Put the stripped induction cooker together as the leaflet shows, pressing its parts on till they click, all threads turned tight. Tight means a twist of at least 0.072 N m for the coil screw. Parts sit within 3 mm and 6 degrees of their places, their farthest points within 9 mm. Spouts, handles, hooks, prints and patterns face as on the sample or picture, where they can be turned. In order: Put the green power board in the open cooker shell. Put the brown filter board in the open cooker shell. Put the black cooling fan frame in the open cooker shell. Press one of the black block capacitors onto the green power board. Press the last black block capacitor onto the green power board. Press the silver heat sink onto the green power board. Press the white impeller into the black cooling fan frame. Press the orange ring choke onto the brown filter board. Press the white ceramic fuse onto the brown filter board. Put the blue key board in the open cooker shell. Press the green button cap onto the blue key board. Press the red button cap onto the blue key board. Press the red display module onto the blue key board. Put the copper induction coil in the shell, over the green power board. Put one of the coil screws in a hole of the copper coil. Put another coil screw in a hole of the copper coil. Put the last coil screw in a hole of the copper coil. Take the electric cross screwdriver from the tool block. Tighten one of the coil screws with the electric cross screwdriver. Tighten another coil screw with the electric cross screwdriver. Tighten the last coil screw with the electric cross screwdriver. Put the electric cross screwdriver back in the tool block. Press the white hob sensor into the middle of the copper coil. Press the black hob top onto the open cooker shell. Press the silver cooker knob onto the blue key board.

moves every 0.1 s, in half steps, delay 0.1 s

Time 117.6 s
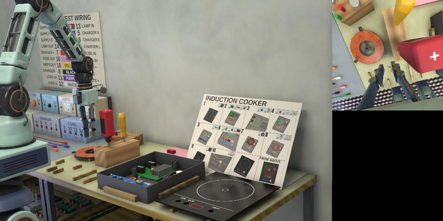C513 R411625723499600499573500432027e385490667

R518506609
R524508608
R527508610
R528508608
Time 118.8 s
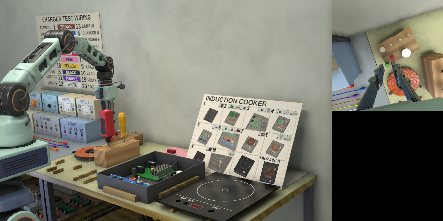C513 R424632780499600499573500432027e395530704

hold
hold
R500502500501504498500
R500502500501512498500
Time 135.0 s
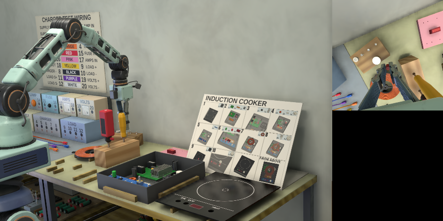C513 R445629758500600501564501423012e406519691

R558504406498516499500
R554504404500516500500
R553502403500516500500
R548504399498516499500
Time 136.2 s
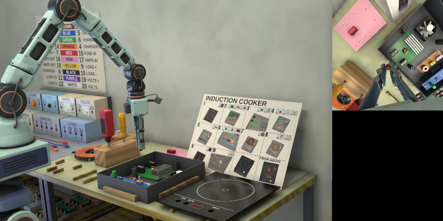C513 R465632690500600501530501405012e413499659

R472504392498516499500
R469502393497516501500
R468504394499516502500
R468506394499518502500
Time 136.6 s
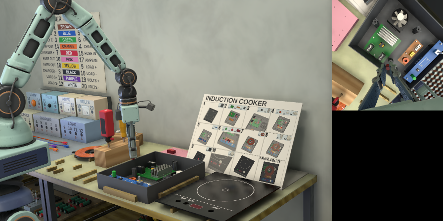C513 R457633663501600501517501401012e408492646

R469506397499518502500
R471510405499516502500
R476514417497514501500
R483516444
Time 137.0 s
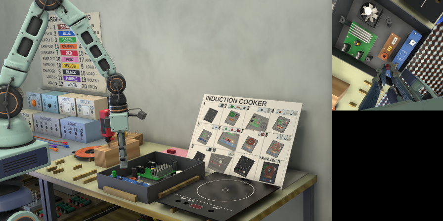C513 R451635645500600501506501400012e406490639

R492516470
R497512489500500500500
hold
hold
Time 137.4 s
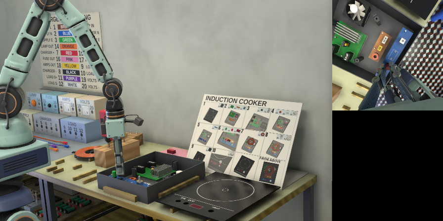C513 R450637639500600500504500400012e407490636

hold
R500500500
R500504500
R500506500
R500508500
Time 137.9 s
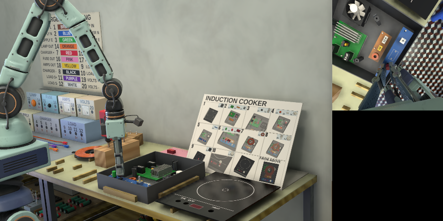C513 R450638639500600500504500400012e408491636

R500508500
R500508500
R500506500
hold
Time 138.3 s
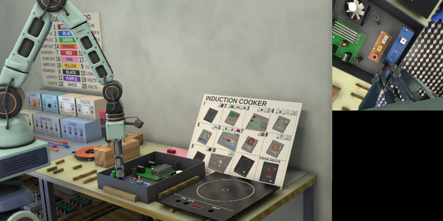C513 R450639639500600500504500400012e409491636

hold
hold
R500502500500500500510
hold
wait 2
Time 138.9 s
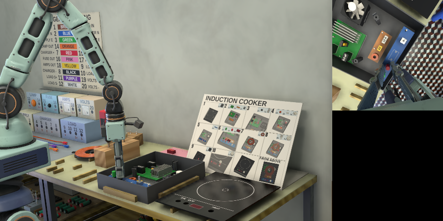C513 R450640639500600500504500400022e409492636

R500498500
R500492500
R500484500
R500482500
R500482500
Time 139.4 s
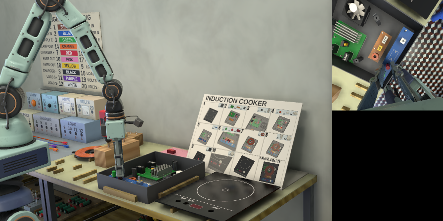C513 R450638639500600500504500400022e408491636

hold
R500496500
hold
R500500500500500500478
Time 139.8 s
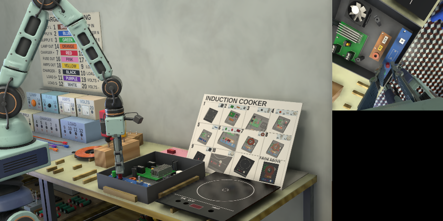C513 R450635639500600500504500400022e405489636

hold
hold
hold
hold
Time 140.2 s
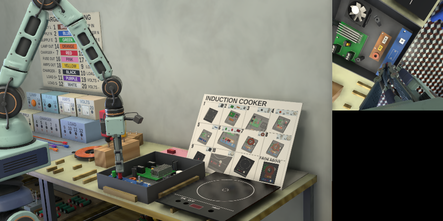C513 R450635639500600500504500400000e405489636

hold
R500504500
R500508500
R500514500
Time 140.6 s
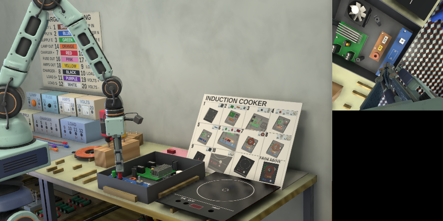C513 R450636639500600500504500400000e406490636

R500516500
R500522500
R500528500
R498532499499500502500
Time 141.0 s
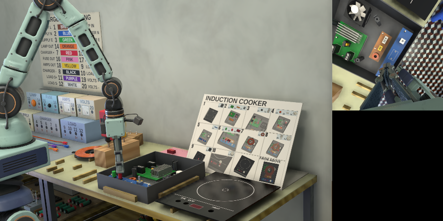C513 R450637639501600500504500400000e407490636

hold
hold
R497518501
R497508501
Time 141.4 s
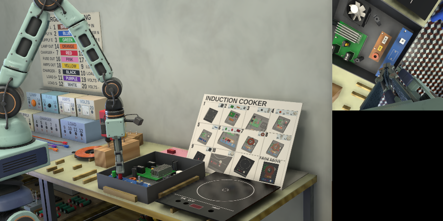C513 R450637639500600500504500400000e407490636

R498498499
R498488499
R499478502
R502472508
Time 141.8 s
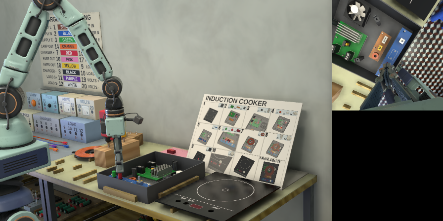C513 R450635639500600500504500400000e406490636

R514468531500506500500
R528468555500512500530
R541480578500520500500
R546496593500528500500
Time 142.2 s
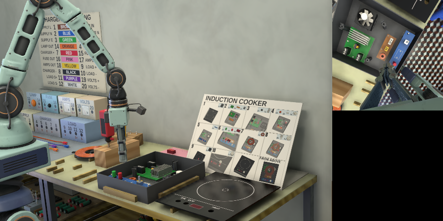C513 R454629648500600500498500400001e402488638

R548508601500530500500
R548510601501528498500
R547510600501526498500
R548508598503526499500
